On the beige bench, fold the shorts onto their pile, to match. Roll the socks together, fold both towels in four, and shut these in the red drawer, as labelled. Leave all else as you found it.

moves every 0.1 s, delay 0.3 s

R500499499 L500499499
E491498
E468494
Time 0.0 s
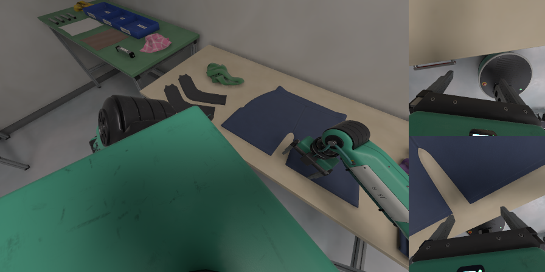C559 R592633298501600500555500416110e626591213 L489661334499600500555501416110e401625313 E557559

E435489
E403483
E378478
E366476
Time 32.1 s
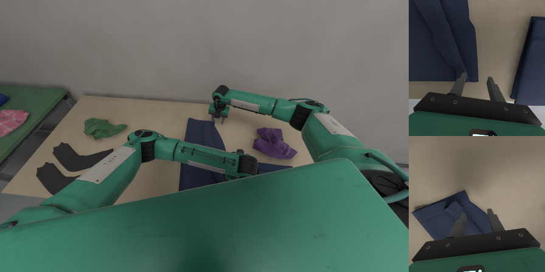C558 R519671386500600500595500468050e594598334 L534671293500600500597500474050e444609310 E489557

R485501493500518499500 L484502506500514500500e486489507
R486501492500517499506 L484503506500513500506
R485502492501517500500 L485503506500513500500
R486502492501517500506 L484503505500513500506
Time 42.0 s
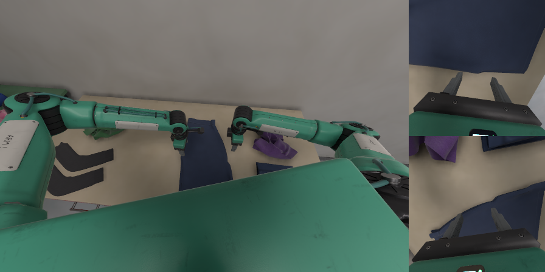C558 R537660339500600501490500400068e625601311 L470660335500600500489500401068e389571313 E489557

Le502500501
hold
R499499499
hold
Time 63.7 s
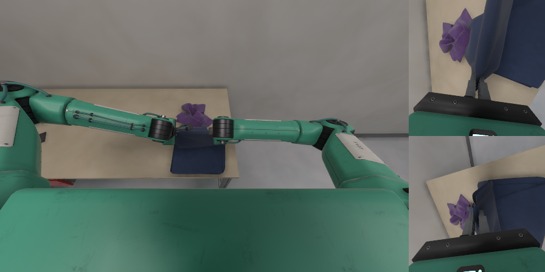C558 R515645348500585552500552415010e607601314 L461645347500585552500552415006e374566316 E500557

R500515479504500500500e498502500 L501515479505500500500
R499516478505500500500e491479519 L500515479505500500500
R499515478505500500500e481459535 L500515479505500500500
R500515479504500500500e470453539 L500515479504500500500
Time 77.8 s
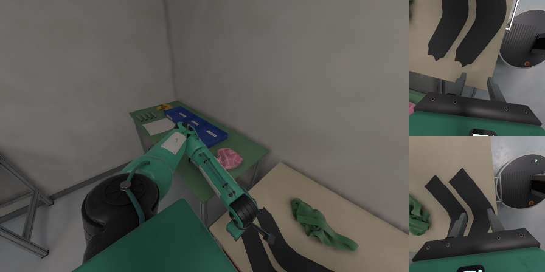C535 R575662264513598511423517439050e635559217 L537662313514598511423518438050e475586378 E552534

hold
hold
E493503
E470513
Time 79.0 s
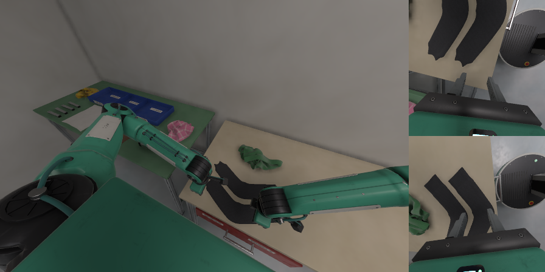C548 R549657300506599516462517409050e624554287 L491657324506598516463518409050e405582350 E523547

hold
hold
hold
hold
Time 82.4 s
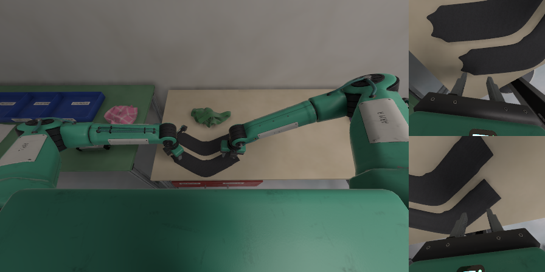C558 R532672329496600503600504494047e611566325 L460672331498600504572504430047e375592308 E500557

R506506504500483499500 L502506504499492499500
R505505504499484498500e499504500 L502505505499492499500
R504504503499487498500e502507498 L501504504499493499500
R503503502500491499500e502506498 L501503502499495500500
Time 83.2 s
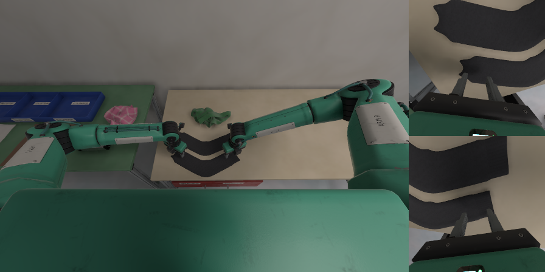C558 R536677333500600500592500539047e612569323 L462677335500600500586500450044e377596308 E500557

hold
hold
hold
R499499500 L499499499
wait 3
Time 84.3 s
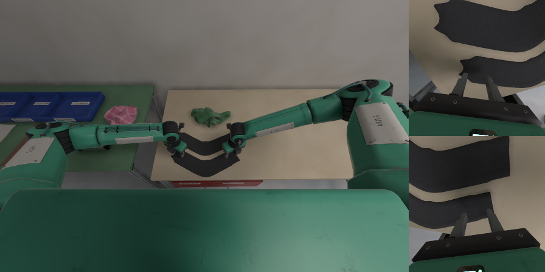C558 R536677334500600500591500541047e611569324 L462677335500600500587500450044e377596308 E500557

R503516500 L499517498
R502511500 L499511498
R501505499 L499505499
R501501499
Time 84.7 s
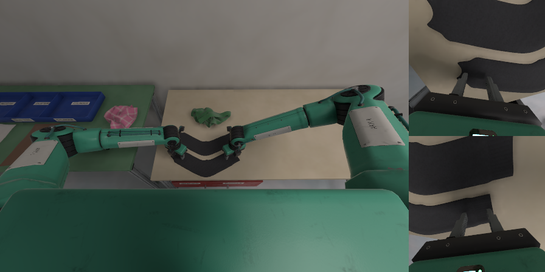C558 R537684334500600500591500541047e611574323 L461684335500600500586500450044e378599307 E500557

R501499500501500500497
R500499499501500500496
R500499499500500500508
hold
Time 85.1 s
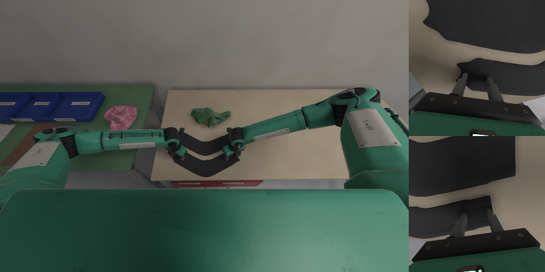C558 R538687334500600500591500541047e610575323 L461687334500600501586500450044e378601306 E500557

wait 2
R500500499
R500501499 L501501499
R500502499 L501502499
R500502499 L500502499
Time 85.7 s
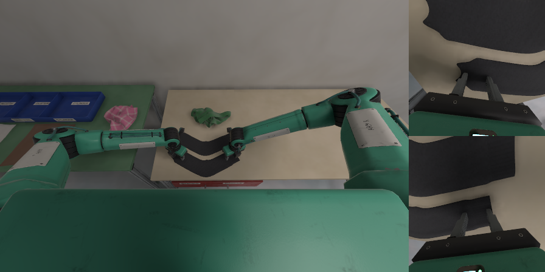C558 R537687334500600500591500541045e610575323 L461687334500600501586500450044e378601306 E500557

R500502499 L500502499
L500502500
L500502500
L500502499
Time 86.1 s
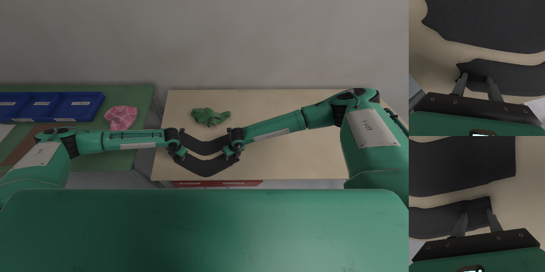C558 R537687334500600500591500541045e610576323 L461688335500600501586500450044e378601306 E500557

L500502499
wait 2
R500502499500500500493 L500502499500500500494
R498502498 L502502498
R497502497500500500492 L503502497500500500493
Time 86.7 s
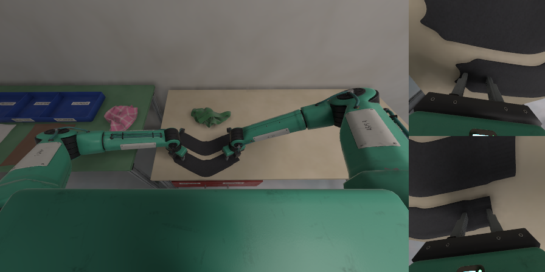C558 R537687335500600500591500541045e610576324 L461689335500600501586500450044e379602306 E500557

R496502497 L503502497
R496501497500500500494 L503502497500500500493
R497502497 L504502496
R497502497500500501493 L504502496499500500494
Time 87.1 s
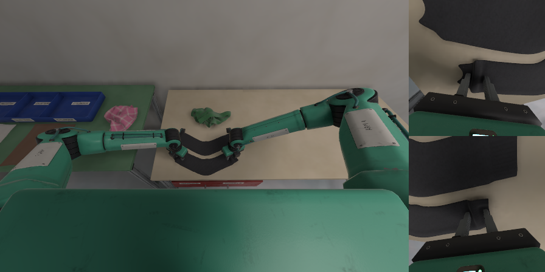C558 R537687334500600501591499541031e610576324 L462688335500600501587500450031e379602307 E500557

R496502497 L503502496
R496502497500500500493 L503502497500500500493
R496502497 L503502497
R497502497 L502502497
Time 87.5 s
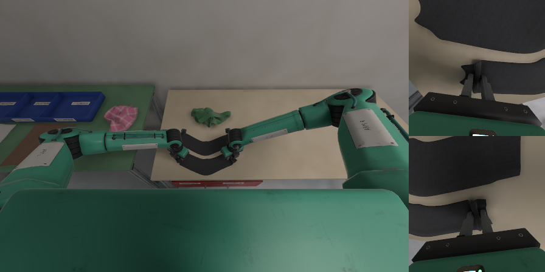C558 R535687334500600501591500541018e609577324 L463688334500600500587500450018e380602307 E500557

hold
hold
hold
R499502498499500500494 L500502498500500500494
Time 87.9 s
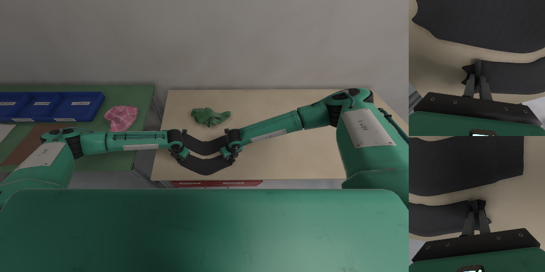C558 R534687333500600501591499541011e608577324 L464689333500600501587500450012e381603307 E500557

R499502498499500500494 L500502498500500500494
L500502499
hold
hold
hold
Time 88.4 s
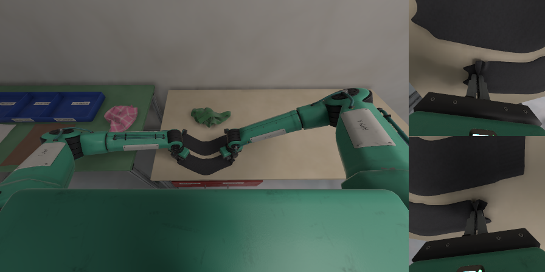C558 R534687333500600500591499541004e607577325 L464688333500600501587500450004e381603307 E500557

hold
hold
hold
L500501499
hold
L500502499
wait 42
R500494499 L500495499
R500487499500500501500 L500487499
R500478500 L500479500
R500472500 L500473500
R500472500 L500471501499500500500
R500472502 L500471503
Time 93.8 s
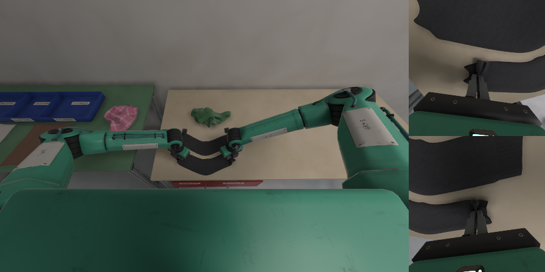C558 R534685333500600500591500541004e609575324 L464686333500600500587500450004e380602307 E500557

R500470506 L499471507
R500470509 L499470510
R500476512 L500476513e502486509
R500483515 L500483516
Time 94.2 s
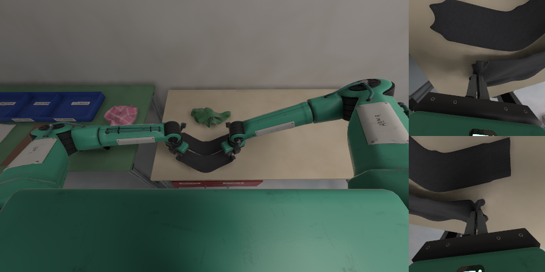C558 R534673334500600500591500541004e612568324 L464674334501600500587499450004e378597308 E500557

R500495518 L500495519500500501500
R501506520 L500506521
R501514521e491506505 L500514523
R500518523 L500518524
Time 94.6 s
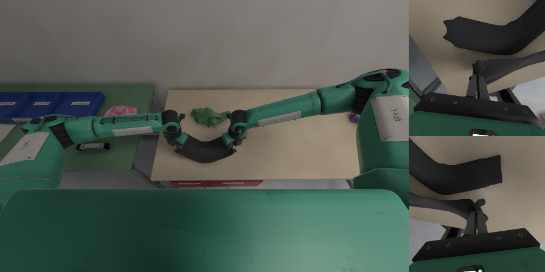C558 R534662339500600500591500541004e613561324 L464664340501600500587499450004e378591311 E500557

R500519522 L500519523
R500519520 L500519522
R500519518 L500519520
R501520516 L500519518
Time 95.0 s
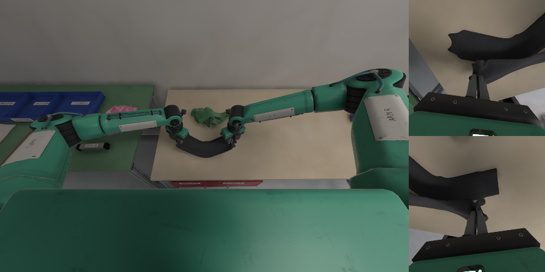C558 R534667349500600500591500541004e610563325 L464669350500600499587500450004e382593313 E500557

R501521516 L499520517e513506505
R500522514 L500521516e514506505
R501517511 L499517512
R501512506 L500512507
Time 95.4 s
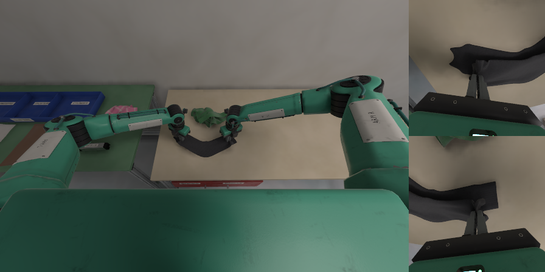C558 R534675357500600500591500541004e605569327 L464676358500600499587500450004e387596315 E500557

R500505502 L500505503
hold
R500499499
hold
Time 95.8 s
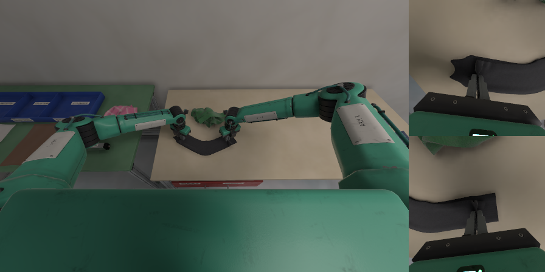C558 R534684363500600500591500541004e602575327 L464686365500600499587500450004e391599316 E500557

hold
R500503500 L500503500
R500505500 L500505500
R500503499 L501504499
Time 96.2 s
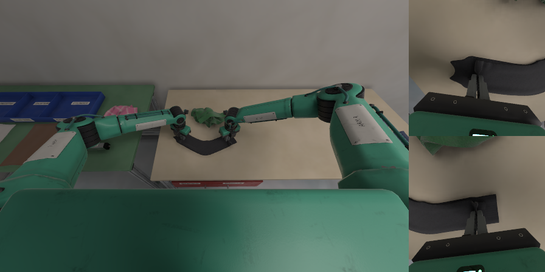C558 R534685363500600500591500541004e601575328 L464686365500600500587500450004e392599316 E500557

hold
hold
hold
hold
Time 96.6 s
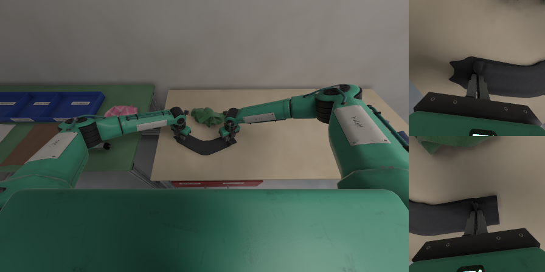C558 R534686363500600500591500541004e601576328 L464687366500600500587500450004e392600317 E500557

hold
L500500499
R500500500500500500509 L500500499500500499509
R502500500 L499500499
R503500500500500500507 L497500500500500500512
R504500501 L496500501
R504500501500500500507 L496500501500500500507
R504500501 L497500501
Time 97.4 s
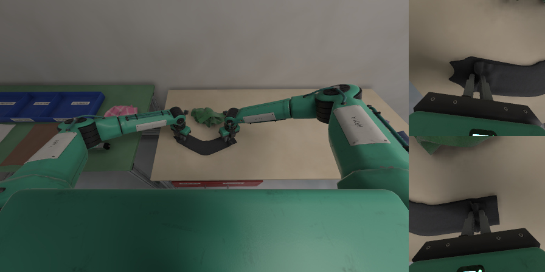C558 R535686364500600500591500541013e601576328 L464687366501600500587499450013e392600316 E500557

R503500500500500500506 L497500501500500500507
R504500500 L497500501
R504500501500500500507 L497500501501500500506
R504500501 L496500501
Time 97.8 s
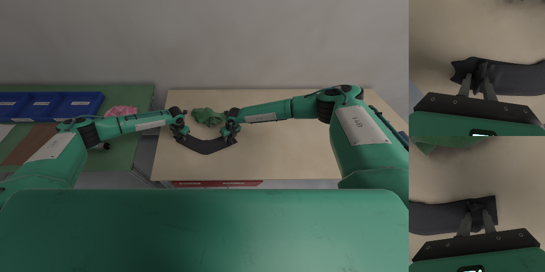C558 R536686364500600500591500541027e602576327 L462687367501600500587499450026e391600316 E500557

R503500500500500500507 L496500501500500500507
R503500500 L497500501
R503500501 L498500501
L498500500
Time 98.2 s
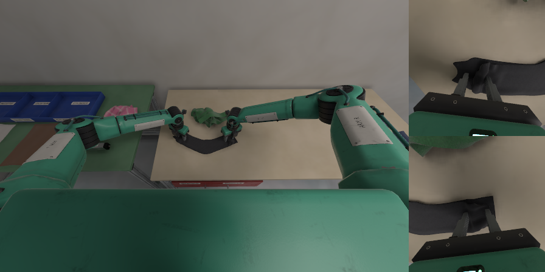C558 R538686365499600500591501541040e603576327 L461688367501600500587500450039e390600316 E500557

hold
hold
R501492500
R502485500501501499500
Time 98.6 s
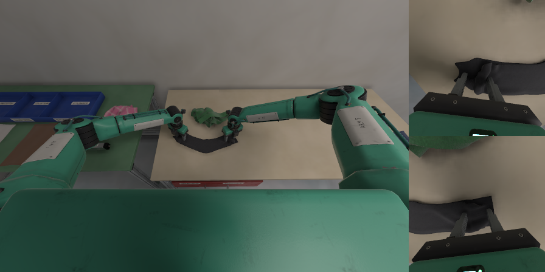C558 R539687366499600500591501541047e603576327 L459688368501600500587499450046e390600315 E500557

R503478499501502499500
R505475498500503500500
R510474497500505500500
R515476494500506500500
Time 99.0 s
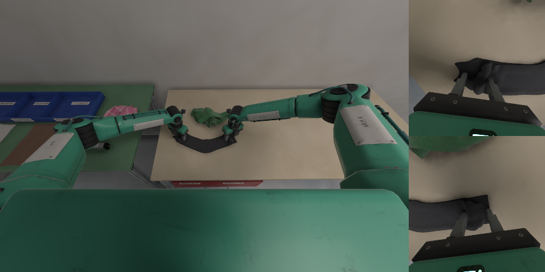C558 R539683366500600500592500540047e604574326 L459688368501600500587499450046e390600315 E500557

R519477492500507500500
R522479490500507500500
R520484491500505500500
R515491493499503500500
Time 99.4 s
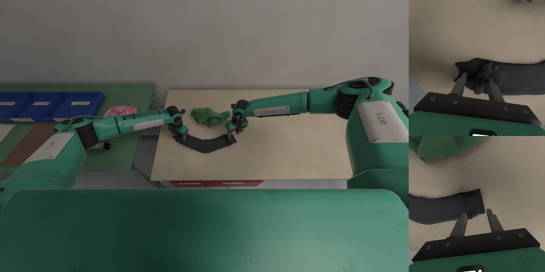C558 R544673364500600501594500534047e611567324 L459688368501600500587499450046e390599315 E500557

R507496496
hold
R500499499
hold
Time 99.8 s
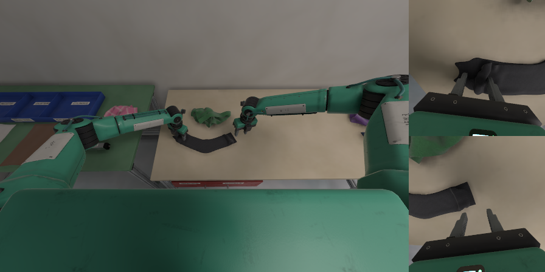C558 R552666361500600500597500526047e620563319 L459688368501600500587499450046e390600315 E500557

hold
L499501499
hold
L500501499
L500502499
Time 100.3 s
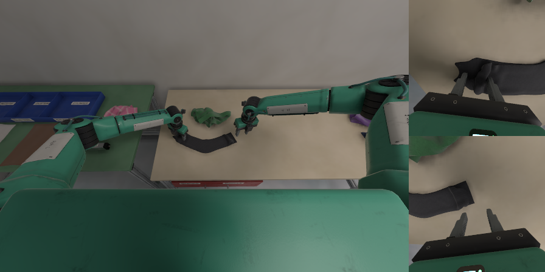C558 R552666361500600500597500526047e620563319 L459688368501600500587499450046e390600315 E500557

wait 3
L499502499500500501493
L500502499
L501502498501500501494
L502502497
L502502497500499500494
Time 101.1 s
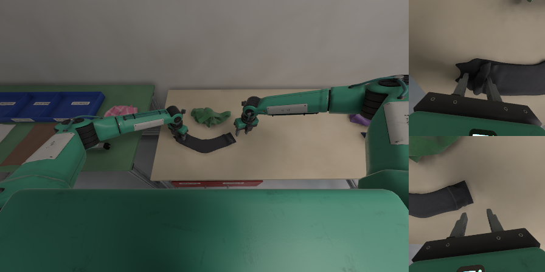C558 R552666361500600500597500526047e620563319 L459688368501600500587499450039e390600316 E500557

L503502497
L503502497500500500494
L503502497
L502502497500500501494
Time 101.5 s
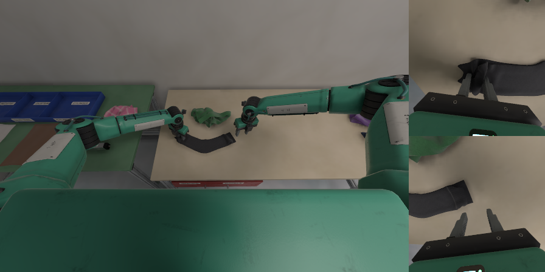C558 R552666361500600500597500526047e620563319 L460688368501600500587499451027e391600316 E500557

L503502496
L503502496
hold
hold
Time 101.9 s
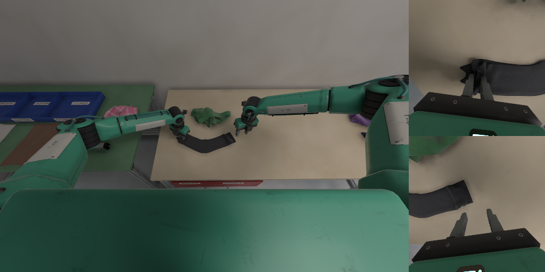C558 R552666361500600500597500526047e620563319 L462688367500600500587500451015e391600316 E500557

hold
L500502498500500500492
L500502498500500500492
L500502498500500500495
hold
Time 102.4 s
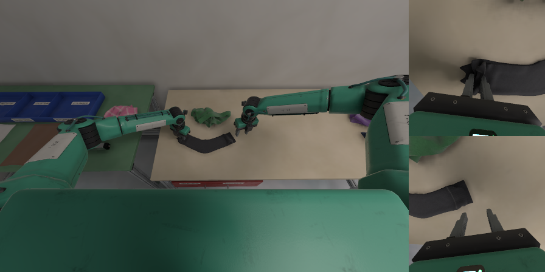C558 R552666361500600500597500526047e620563319 L462688367500600500587500451015e392600316 E500557

L499503498
hold
L499502498
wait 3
L500496498502500503500
L500492497503500507500
L502488497505500511500
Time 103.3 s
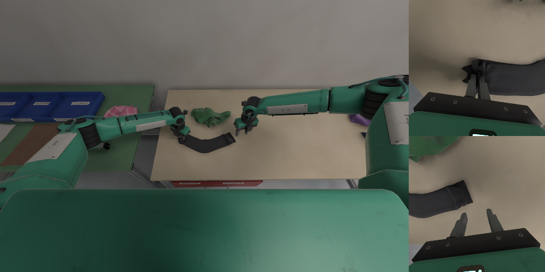C558 R552666361500600500597500526047e620563319 L463688367500600500587500450006e391600316 E500557

L503485497507500513500
R500499499 L503487497508500514500
L503493497508501513500
L504496497508501513500
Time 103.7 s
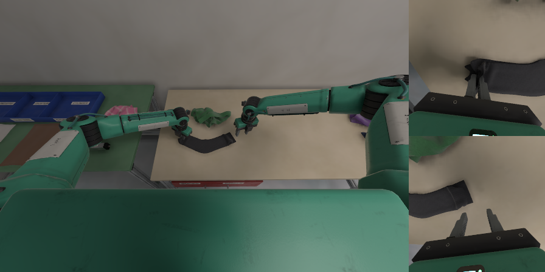C558 R552666361500600500597500526047e620563318 L463684366488599506586513451006e394599318 E500557

L504498496508500514500
L504499496508499514500
L504499497508500514500
L504499496508500514500e528502508
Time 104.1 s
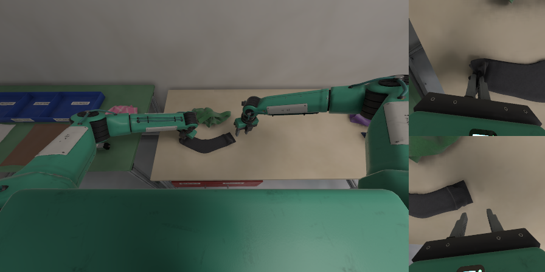C558 R552666361500600500597500526047e620563319 L465681365469593518581536453006e400597322 E500557

L505501496508500513500e529503507
L505502496508500513500
L504503496507500513500
L503503497506500511500
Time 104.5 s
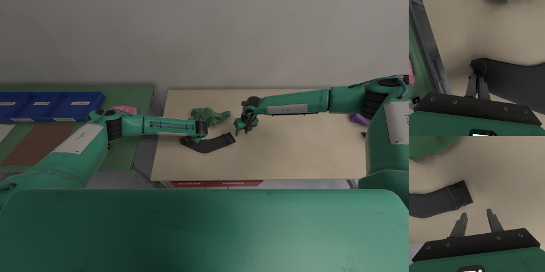C558 R552666361500600500597500526047e620563319 L467681363450582529571557459006e411599325 E500557

L503503497504500507500
L501501497503500504500
L499500499
hold
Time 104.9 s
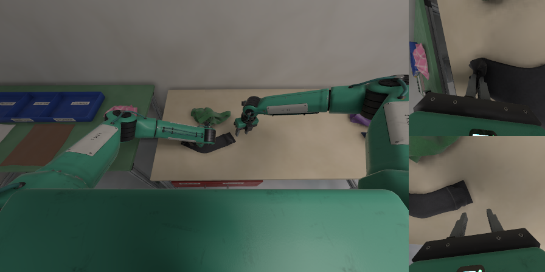C558 R552666361500600500597500526047e620563319 L469683362437569536559572465006e422601326 E500557

hold
L501498498500500499510
L503497497500500499512
L504497497
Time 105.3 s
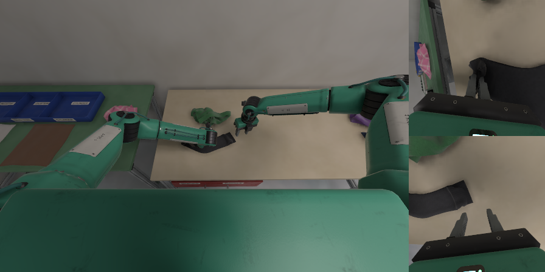C558 R552666361500600500597500526047e620563319 L469683362435567537558574466006e425602326 E500557

L503497497
L501498498
hold
hold
